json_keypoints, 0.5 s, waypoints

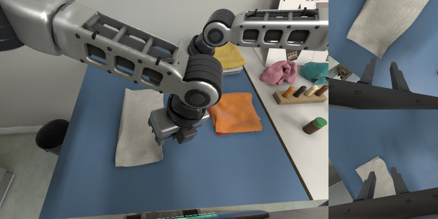R 507 -84 168, 25 36 -90, -26 -87 -42, 34. L 285 -30 173, 5 21 -98, 35 -92 -18, 32. Base. Head -5 55. Camera 112 -6 545, 57 -5 -82, -9 -100 0
{"right": {"points": [477.1, -128.0, 275.8, 514.5, -60.9, 179.7, 500.5, -108.0, 156.7]}, "left": {"points": [278.7, -54.9, 289.8, 294.1, -54.2, 168.0, 276.0, -6.3, 177.1]}, "base": [0.0, 0.0, 0.000], "head": [-0.088, 0.959]}

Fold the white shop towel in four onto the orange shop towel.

{"right": {"points": [446.2, -133.1, 297.6, 486.3, -71.6, 198.4, 454.6, -113.7, 176.0]}, "left": {"points": [283.5, 9.0, 316.4, 305.3, -3.0, 195.7, 271.2, 41.3, 198.1]}, "base": [-0.2, 0.0, 0.000]}
